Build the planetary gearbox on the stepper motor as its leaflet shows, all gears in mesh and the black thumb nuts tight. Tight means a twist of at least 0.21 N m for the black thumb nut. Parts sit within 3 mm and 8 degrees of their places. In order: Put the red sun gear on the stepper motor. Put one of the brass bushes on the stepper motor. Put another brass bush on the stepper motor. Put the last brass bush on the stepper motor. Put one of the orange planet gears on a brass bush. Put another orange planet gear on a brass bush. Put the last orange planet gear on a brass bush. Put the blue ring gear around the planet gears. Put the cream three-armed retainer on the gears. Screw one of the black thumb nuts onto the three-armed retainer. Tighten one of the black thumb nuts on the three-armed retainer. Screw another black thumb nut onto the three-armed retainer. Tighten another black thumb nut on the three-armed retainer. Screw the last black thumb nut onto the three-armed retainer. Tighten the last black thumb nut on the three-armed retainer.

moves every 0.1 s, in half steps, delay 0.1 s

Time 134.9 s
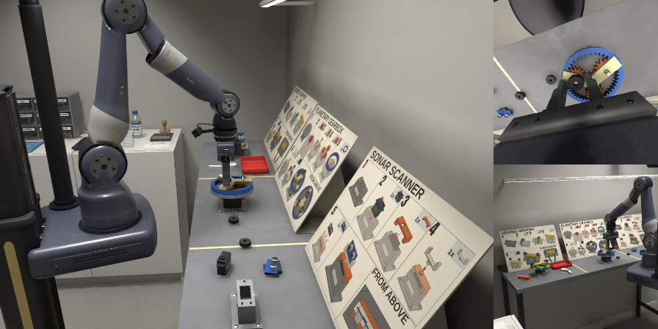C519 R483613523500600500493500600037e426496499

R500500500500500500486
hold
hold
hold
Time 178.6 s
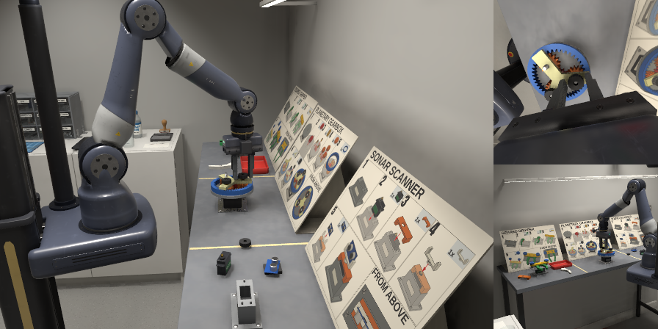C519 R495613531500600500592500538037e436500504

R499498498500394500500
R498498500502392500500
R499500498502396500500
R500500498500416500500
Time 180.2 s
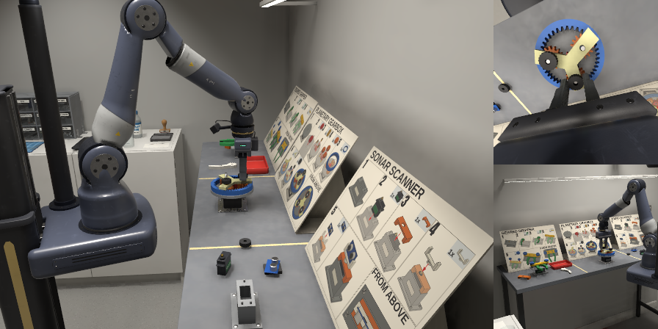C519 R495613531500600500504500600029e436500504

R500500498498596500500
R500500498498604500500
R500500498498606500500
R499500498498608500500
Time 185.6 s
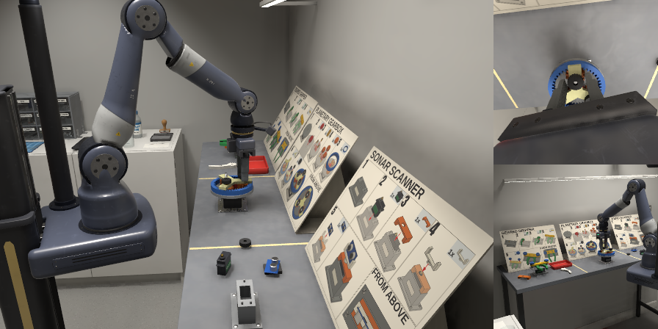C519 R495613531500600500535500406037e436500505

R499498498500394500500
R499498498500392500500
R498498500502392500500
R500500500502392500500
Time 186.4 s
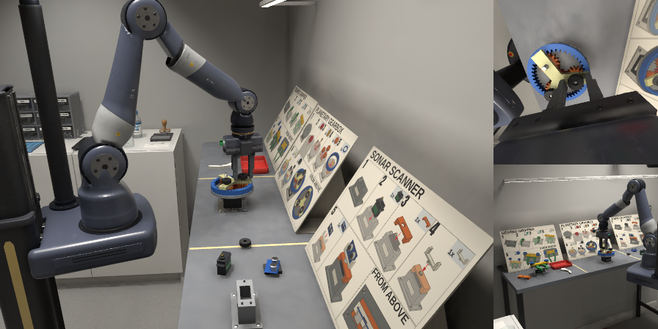C519 R495613531500600500593500538037e436500505

R499500498502392500500
R500500498502394500500
R500500498500400500500
R500498500500414498500
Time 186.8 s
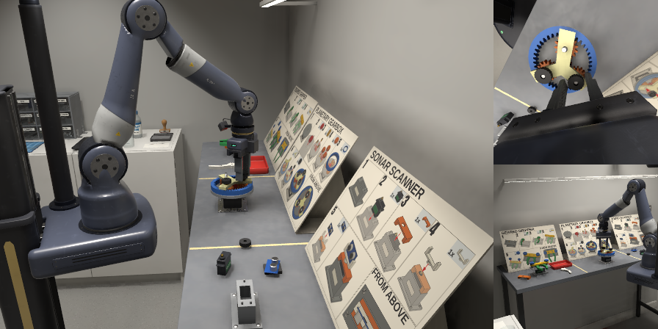C519 R495613531500600500537500593037e436500505

R498498500502436500500
R499498498502468500500
R500500498500490500500
hold
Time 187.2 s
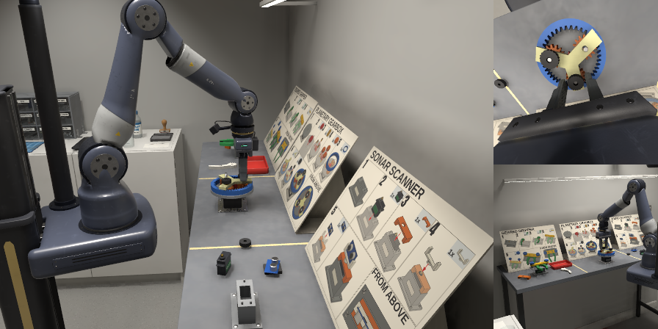C519 R495613531500600500490500600037e436500504

R498500500500500500486
hold
hold
hold
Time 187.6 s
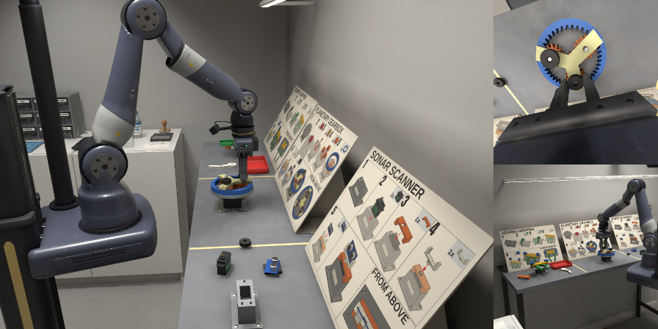C519 R495613531500600500489500599029e436500505

R500498498500506500500
R500498498500528500493
R500498498500554500504
R500498498498580500500
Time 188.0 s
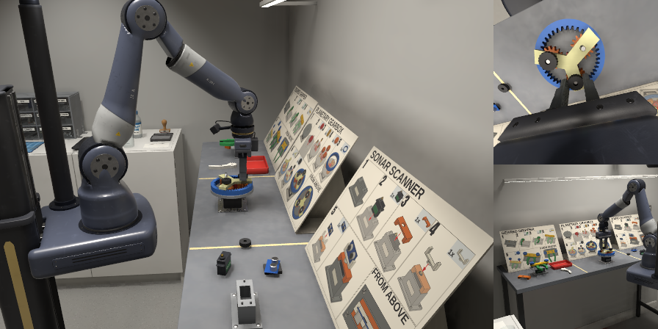C519 R495613531500600500504500600028e436500505

R500498498498598500500
R500498498498604500500
R500498498498606500500
R500498498498606500500
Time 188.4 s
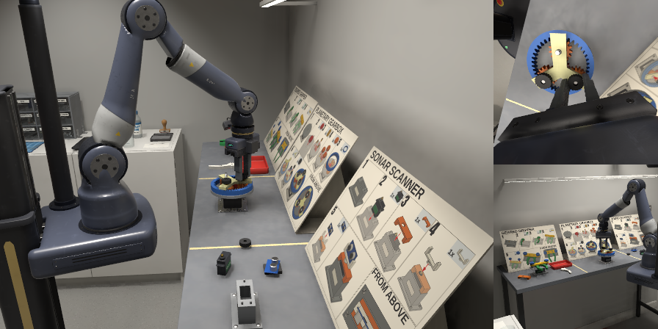C519 R495613531500600501569500573028e436500504

R499498498498608500500
R499498498498608500500
R499498498498608500500
R499498498498608500500
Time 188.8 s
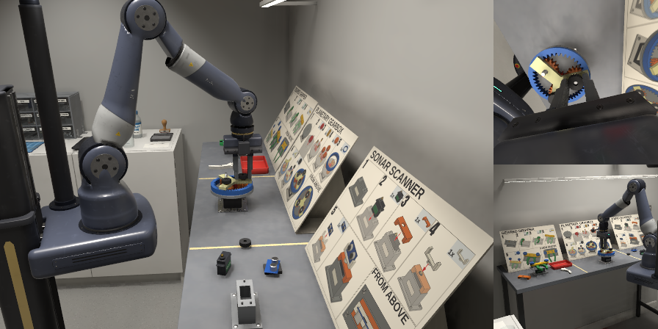C519 R495613531500600500600500501028e436500504

R499498498498608500500
R499498498500606500500
R499498498500608500500
R499498498500606500500
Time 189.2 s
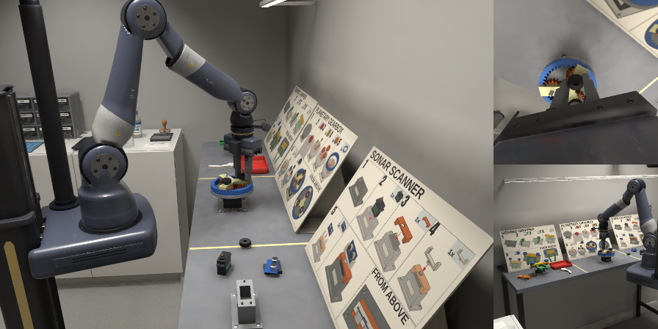C519 R495613531500600500570500429028e436500505

R499498498498608500500
R499498498498606500500
R499498498498606500500
R499500498498606500500
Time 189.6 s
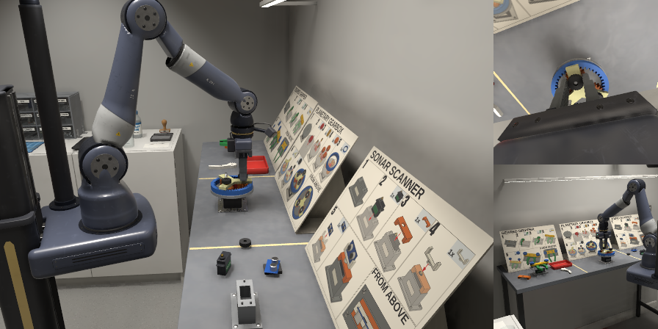C519 R495613531500600500497500400028e436500505

R499500498498606500500
R499500498498606500500
R499498498498608500500
R499498498498606501500
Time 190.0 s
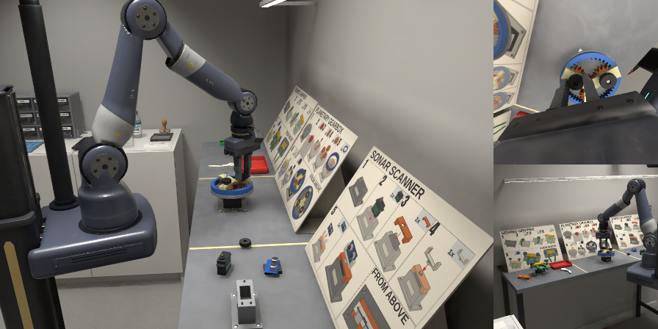C519 R495614531500600500426501432028e436500504

R499498498498608501500
R499500498498606500500
R499500498498606500500
R499500498500606500500
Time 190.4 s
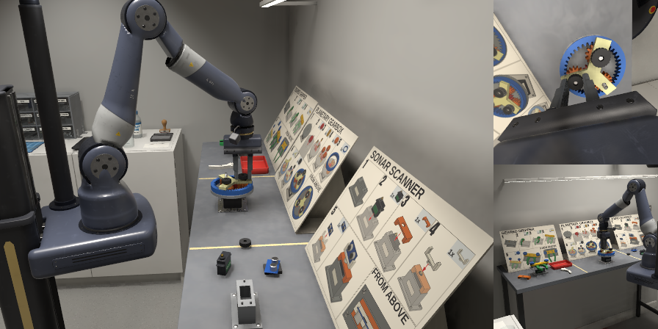C519 R495614531500600500400500506028e436500504

R498500500500602500500
R499500498500584502500
R499498498498562501500
R499498498500534500500
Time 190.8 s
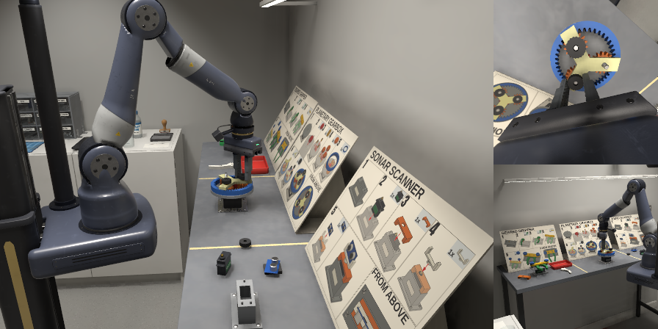C519 R495614531500600500427500568028e436500504

R499498498500510500500
hold
hold
R499498498500500500510
R499498498500500500509
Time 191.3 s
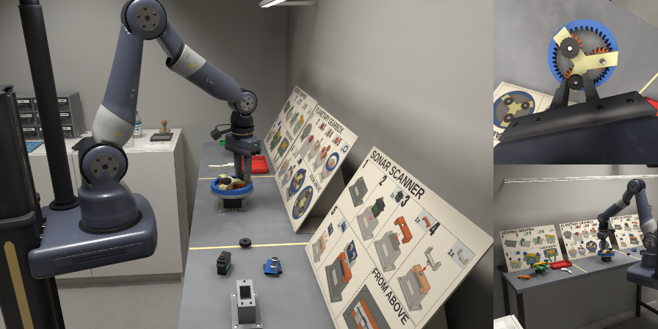C519 R495614531500600500433500575028e436500505

hold
R500500500
R500500500500494500500
R500500500500474500500
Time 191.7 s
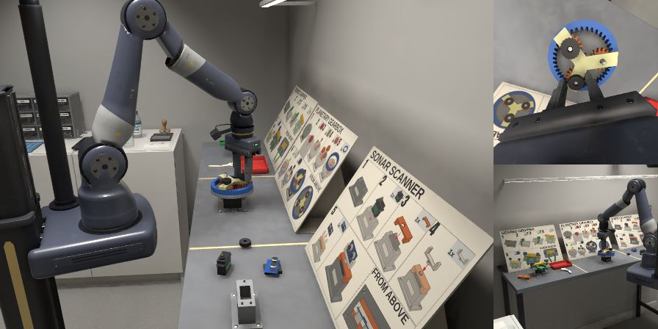C519 R495614531500600500433500575037e436500504

R500498500500448500500
R500498500500420500500
R499500498502400500500
R499500498502396500500
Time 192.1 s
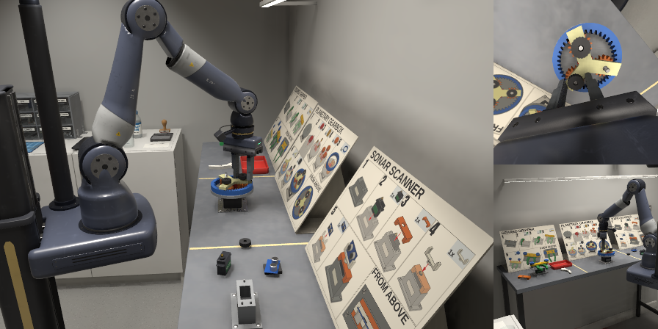C519 R495613531500600500411500545037e436500505

R500498498500396500500
R500498500500394500500
R498500500502390500500
R498500500502392500500
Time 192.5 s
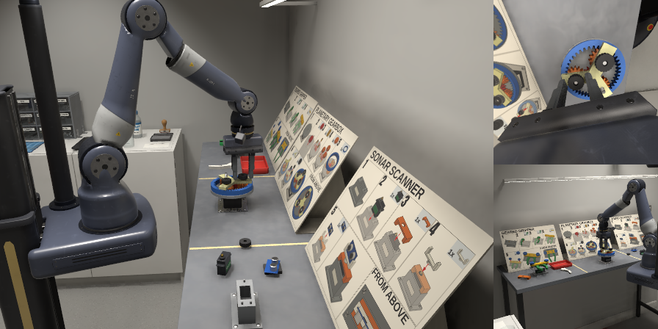C519 R495613531500600500405500469037e436500505

R500498498500392500500
R500498498500394500500
R499500498502394500500
R499500498502392500500
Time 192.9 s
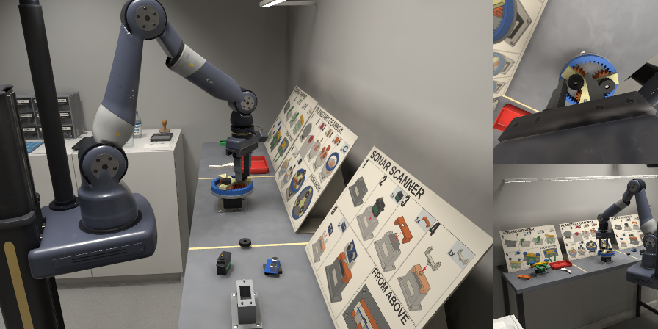C519 R495613531500600500466500406037e436500505

R500500500500394500500
R500500500500392500500
R498498500500394500500
R499498498500394500500
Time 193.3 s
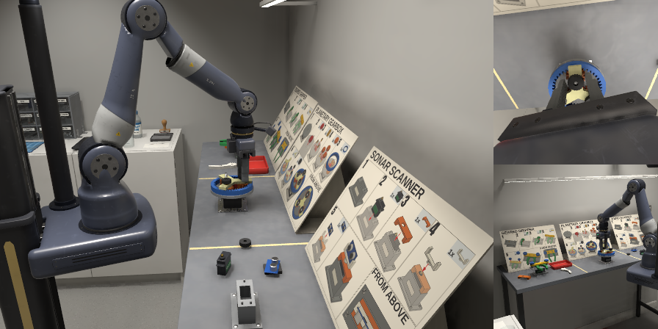C519 R495614531500600500535500406037e436500505

R499500498500394500500
R500500498501394502500
R500498500501394502500
R500498500500394500500
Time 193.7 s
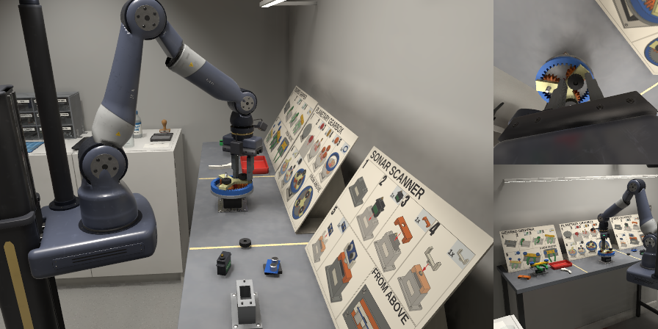C519 R495614531500600500595500469037e436500505

R498500500500392498500
R499500498502394500500
R499498498502394500500
R500498498502392500500
